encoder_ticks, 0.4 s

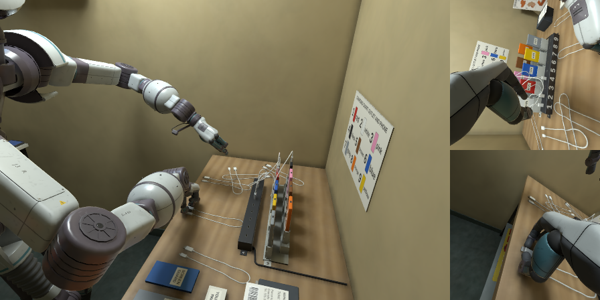R joints 70 29 -93 101 43 -43 24, 558 107 -2, 0 0 -100, 50 87 0, 1, tips 24 42 132, 27 73 134, 8 53 89. L joints 73 66 -81 113 32 -26 1, 712 260 203, 63 15 -76, -42 89 -17, 10, tips 21 -36 153, 23 -80 155, 9 -55 93. Torso joints 541. Base. Camera 611 -797 718, 9 89 -44, 100 -10 2
2844,2378,988,3197,2538,1560,2317,1,24,42,132,27,73,134,8,53,89,2884,2802,1128,3336,2411,1755,2055,10,21,-36,153,23,-80,155,9,-55,93,541,0,0,2048

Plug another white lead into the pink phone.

2850,2381,992,3210,2544,1549,2318,0,25,49,130,28,67,132,8,54,83,2884,2802,1128,3336,2411,1755,2056,10,22,-35,154,23,-80,155,9,-55,93,541,0,0,2048
